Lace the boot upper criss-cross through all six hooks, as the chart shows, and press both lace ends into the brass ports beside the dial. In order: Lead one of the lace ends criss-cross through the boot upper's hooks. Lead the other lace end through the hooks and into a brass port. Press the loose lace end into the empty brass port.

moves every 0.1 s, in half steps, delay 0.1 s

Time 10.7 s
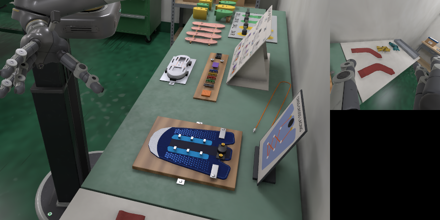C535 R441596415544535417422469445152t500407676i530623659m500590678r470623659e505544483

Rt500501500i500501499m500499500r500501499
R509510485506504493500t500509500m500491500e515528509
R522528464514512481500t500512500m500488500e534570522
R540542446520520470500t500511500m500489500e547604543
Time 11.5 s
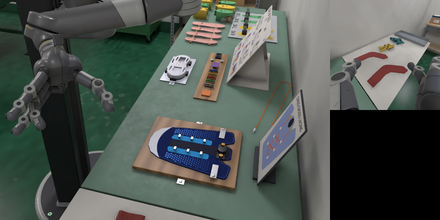C535 R455608400540540418409510460123t500424676i530623659m500570678r470623659e518566497

R593506494535526470500t500507500m500487500
R603498505536524478500t500507500m500488500
R607496510536522482500t500508500m500488500e531452602
R607496515535520485500t500508500m500488499
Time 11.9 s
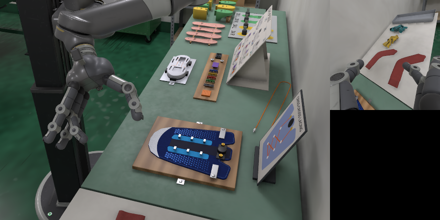C535 R476610399535553423409539486102t500431676i530623659m500557678r470623659e526558518

R606496517535520485500t500509500m500488495
R605496522532518488500t500509499m500488489
R602496530526512495500t500510499m500486483
R598498540524510500500t500510500m500488487
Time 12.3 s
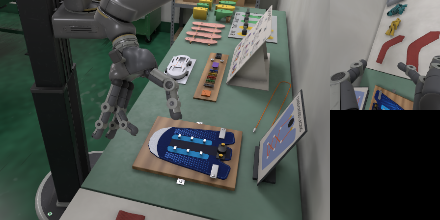C535 R499610403531568434413549510077t500440676i530623659m500541671r470623659e528548535

R593498549523508503500t500510500m500489492e500480570
R588498557520508502500t500512494m500490498e497486563
R584498562520508502500t500512489m500487499e494480561
R583498566522508501500t500512485m500495500e491474554
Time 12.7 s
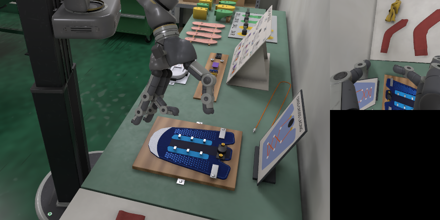C535 R517609413527578443414546522055t500450675i530623659m500529660r470623659e527545547

R582500569522508501500t500513486m500495500e490478546
R581500570519506505500t500510491m500497500
R579500570516506506500t500508496
R578498573512506508500t500506499
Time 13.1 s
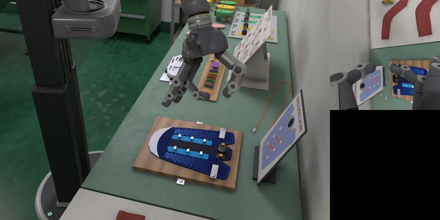C535 R538609431521587455415539535029t500467658i530623659m500520660r470623659e525540561

R577500576512506508500t500505501
R573500577512504508500t500507501e491504543
R569500579510504509500
R566500582510506509500t500505500
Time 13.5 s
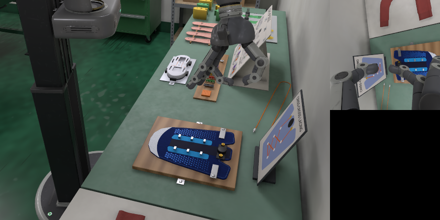C535 R554609448513592462414530542022t500474658i530623659m500519660r470623659e522541571

R562500587511506506500t500500499m500499499
R554500590509506507500t500503498i500500499m500493497r500500499
R550500594506508508500t500502500i500502498m500500501r500502498
R544500596504510509500t500504499i500501499m500495498r500501499e484510544
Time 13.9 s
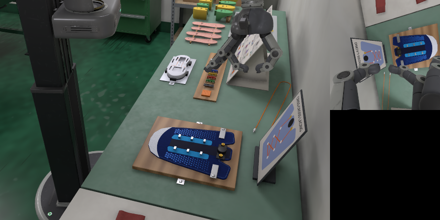C535 R567609468506594468415522548016t500477657i530621660m500516659r470621660e519539580

R541500598501510508500t500502501i500505496m500504502r500505496
R537500600501510508500m500503501
R531500600501510508500
R526500589503508507500
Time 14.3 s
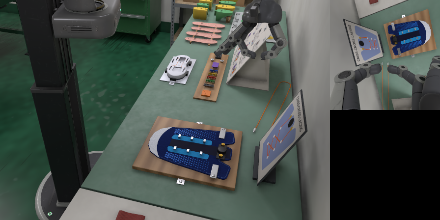C535 R575609488498595468418516554015t500479658i530623658m500517660r470623658e516541587

R519500574502506505500
R511500545502504504500
R504500518
hold
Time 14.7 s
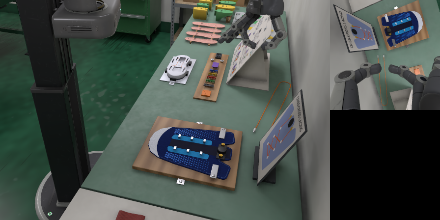C535 R579609504492595469420513559016t500479658i530625657m500519660r470625657e513540593

hold
hold
hold
R499504498e501510502
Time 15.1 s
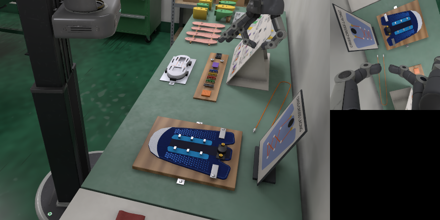C535 R580609504492595469420512559016t500479658i530625657m500519660r470625657e513540593

R499514498e501520502
R500526500e500528500
R500538500e500538500
R500546500e500544500
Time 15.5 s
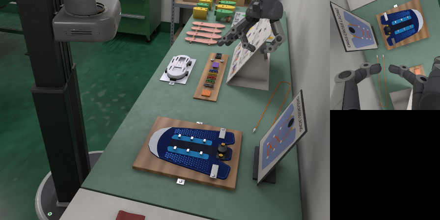C535 R579614504492595470420512559016t500479658i530625657m500519660r470625657e513544593

R500552500e500546500
R500550500e500546500
R500546500e500546500
R500540500e500544500
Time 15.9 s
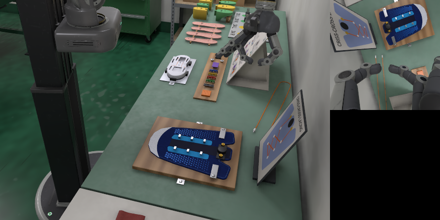C535 R579626504492595470420512559016t500479658i530625657m500519660r470625657e513557593

R500542500e500544500
R500542500e500542500
R500542500e500540500
R500540500e500540500
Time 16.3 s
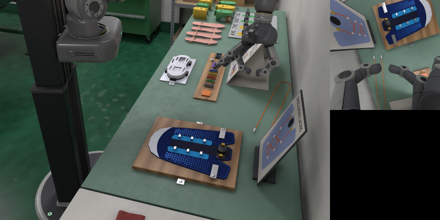C535 R580635504492595470420512559016t500479658i530625657m500519660r470625657e513564593

R500538500e500540500
R500538500e500540500
R499536498e500538500
R499530498e500534500
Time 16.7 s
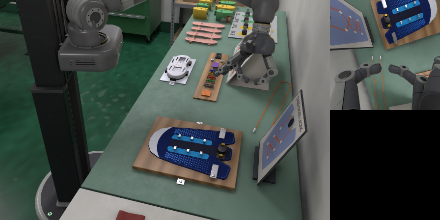C535 R580645504492595470420512559016t500479658i530625657m500519660r470625657e513575593

R500518500e499524498
hold
hold
hold
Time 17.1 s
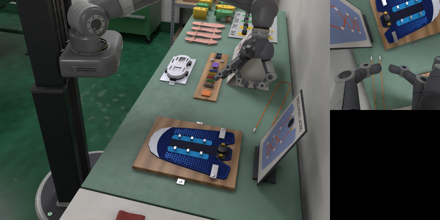C535 R580647504492595469420512559016t500479658i530625657m500519660r470625657e513578593

hold
hold
R508520499500498504500
R518542496501494508500
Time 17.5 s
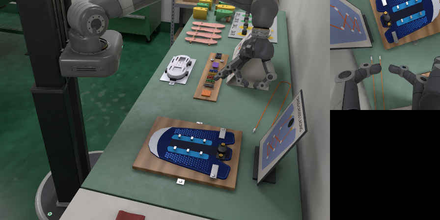C535 R580647504492595469420512558016t500479658i530625657m500519660r470625657e513578593

R531558495503492512500
R535566496504490514500
R536572493505490515500
R534570494505490515500
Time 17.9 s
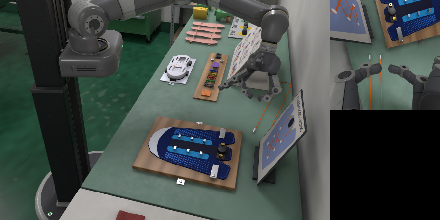C535 R587663503483594471415500552016t500479658i530625657m500519660r470625657e521587582

R531560495503490512500
R524548496501492508500
R514530498502496504500
R506512499
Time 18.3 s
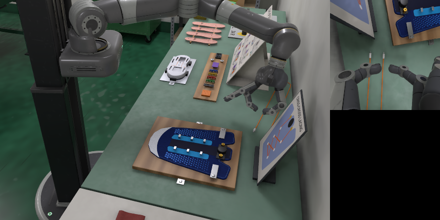C535 R592673502477593471412493548016t500479658i530625657m500519660r470625657e524593573

R501502502500498500500
hold
hold
hold
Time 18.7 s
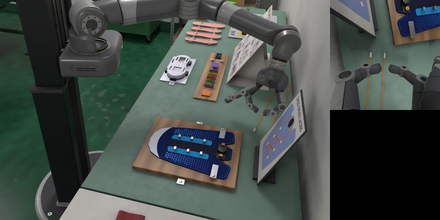C535 R593674502477593471412493547016t500479658i530625657m500519660r470625657e525594572

R494520492500502500500
R489542485
R488556481
R486554482
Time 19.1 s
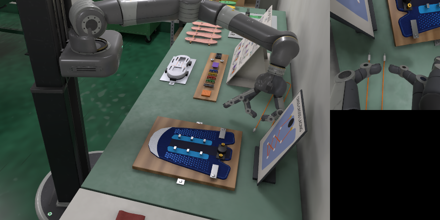C535 R591682500476593471412492548016t500479658i530625657m500519660r470625657e525599572

R487544486500502500500
R492532491
R496518495
hold
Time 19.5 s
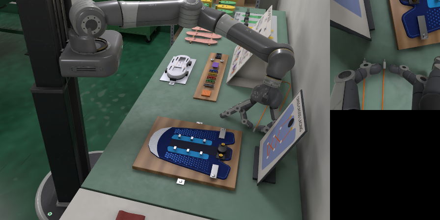C535 R589689497476593471413493548016t500480658i530625657m500519660r470625657e526602571

Rt500499500
hold
hold
Rt500503501m500496500
Rt500504501m500495500
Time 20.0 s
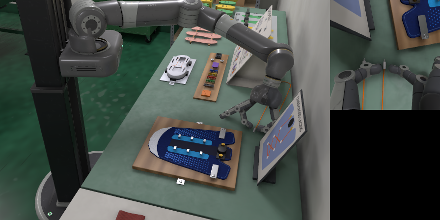C535 R589689497477593471413493548016t500480657i530625657m500519660r470625657e525602571

Rm500495500
Rt500504500m500495500
Rt500503500m500495500
Rt500503500m500495500
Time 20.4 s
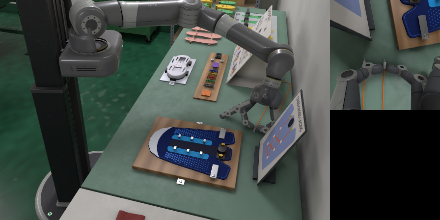C535 R589689497476593471413493548006t500484658i530625657m500513660r470625657e526602571

Rt500503500m500495500
Rt500504500m500496500
Rt500499500m500499499
R500498500t500505496i500497503m500489493r500497503
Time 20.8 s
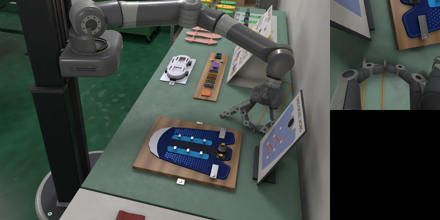C535 R589689497476593472413493548000t500486658i530625657m500510661r470625657e526602571

R500494500t500511492i500494506m500480485r500494506
R500484500t500516489i500493506m500474481r500493506
R500476500t500513491i500492506m500478485r500492506e498492505
R500470500t500511493i500492506m500482489r500492506e498492505
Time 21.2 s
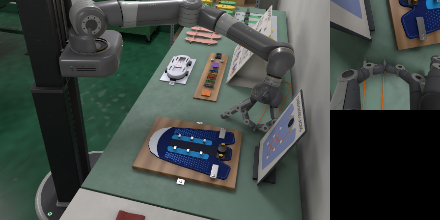C535 R589686497476593472413493548000t500486658i530618663m500509660r470618663e525601571

R499470498t500508495i500492506m500487492r500492506
R499480498i500492505r500492505
Ri500492505r500492505
Ri500492505r500492505
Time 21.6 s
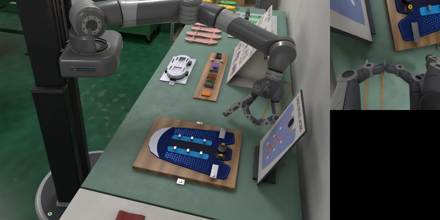C535 R589681497476593472413492548000t500486658i530609669m500509660r470610669e525599572

Ri500492505r500492505
Ri500492505r500492505
R498498501502502499500
R487492506507514495500
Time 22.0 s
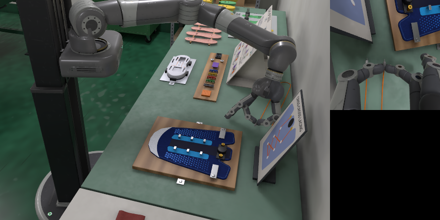C535 R589682497476593472413492549000t500486658i530600674m500509660r470600674e525599572

R475484509513530490500
R464478512519542488500
R456476510522550486500t500509494i500501499m500486491r500501499
R452478510522552486500t500511493m500483489
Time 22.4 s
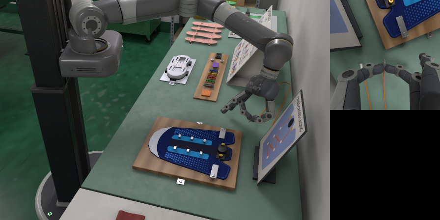C535 R581677500480598491431492572000t500486658i530598675m500509660r470598675e524588572

R451482508522552486500t500513492i500500499m500481487r500500499
R451490508520552485500t500514491i500498500m500478485r500498500
R448494505516554482500t500516489i500497501m500476483r500497501
R446496506514554481500t500517488i500497501m500474481r500497501e482458519
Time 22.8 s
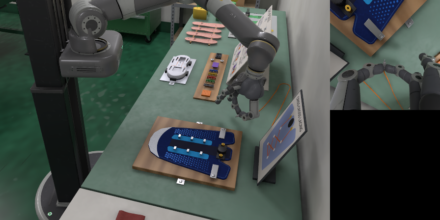C535 R572675502491599510459488590000t500486658i530597675m500509660r470597675e522578571

R445496504509554481500
R445500504507554482500t500518488i500498501m500473481r500498501
R443500503507554482500
R443498503509554481500
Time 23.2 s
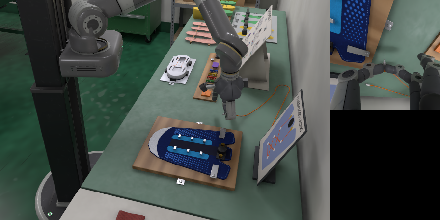C535 R560675504513598516498484599000t500486658i530595676m500509661r470595676e518569576

R444498502510554483500e478464514
R444500501508554488500
R442502501509554496500
R438504499511554504500
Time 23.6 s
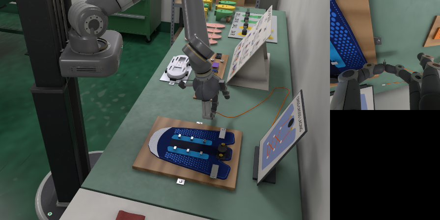C535 R548674504531594513538476589000t500486658i530595676m500509661r470595676e513560579

R437508495512554508500e490482502
R438510492513556510500e495486498
R437508490514556511500e496484491
R438508488514556511500e498484481
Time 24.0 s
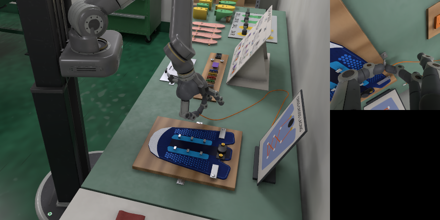C535 R533676503530595508573471562000t500486658i530595676m500509661r470595676e510555579

R439510485515556509500e501484471
R437512480518554505500e509484450
R435512472521552504500e515486428
R438510462522554501500e517488414
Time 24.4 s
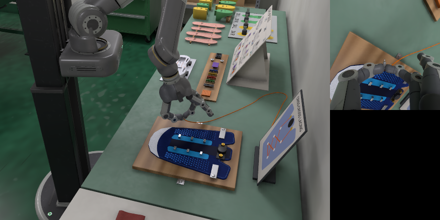C535 R517679498529595509594470516000t500486658i530595676m500509661r470595676e511551567

R441508454522552499500e516492401
R448508446519544498500e514498398
R458506433514532498500e512506397
R468504422507518495500t500516488m500475482e508512398
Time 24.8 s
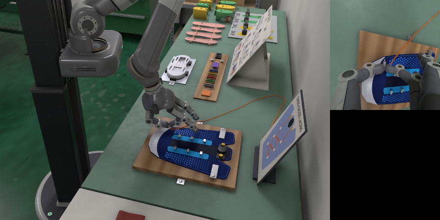C535 R506680486534593512593469479000t500486658i530594676m500509661r470595676e514550544

R477502412501508493500t500513491i500498501m500479486r500498501e505520402
R491500408t500510493i500495502m500484490r500495502e502522414
R504500409t500509494i500497501m500486492r500497501e500522430
R513500414500500500500i500499500r500499500e499522442
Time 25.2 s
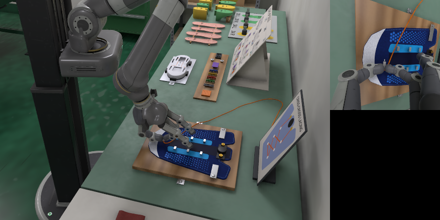C535 R503681468537592511591466476000t500486658i530592677m500509661r470592677e515553528

R516498417i500502499r500502499e497522447
R519498420e496520451
R523500427e497520458
R530502443
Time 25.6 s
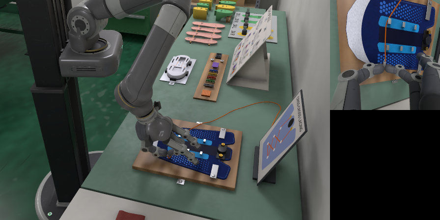C535 R507681449537592512591466476000t500486658i530593677m500509661r470593677e514558516

R536502467
R540498507i500502500r500502500
R543494543
R534492564
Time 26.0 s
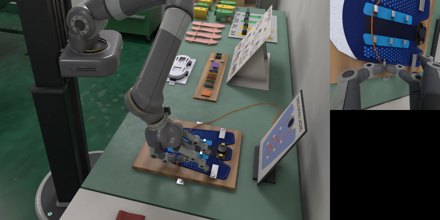C535 R515681446537592512591466476000t500486658i530594677m500509661r470594677e514560513

R522492567e508480564
R511496541
hold
R500500500
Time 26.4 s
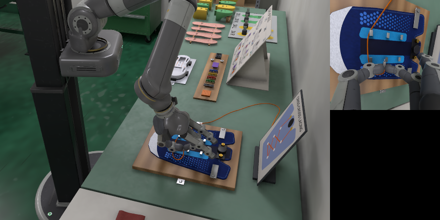C535 R520679457537592511591466476000t500486658i530595677m500509661r470595677e516557525

hold
R501500508m500486491
R510500537
R519500568500502500500
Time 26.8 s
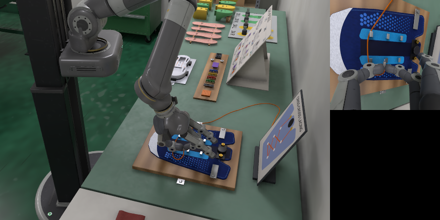C535 R521680460537592512591466475000t500486658i530595677m500509661r470595677e516555528

R525500587e499482577
R527502593e497484584
R528504590e491482580
R529504586e486482574
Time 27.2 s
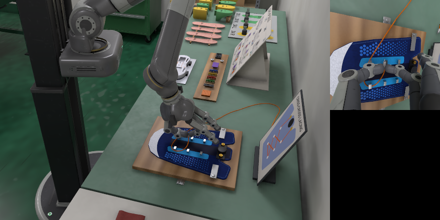C535 R526680478538592511591466475000t500486658i530595677m500509661r470595677e516552541

R533504580e486486567
R540506566e488492558
R549506538m500485490e495500535
R552504508m500486491e503506512
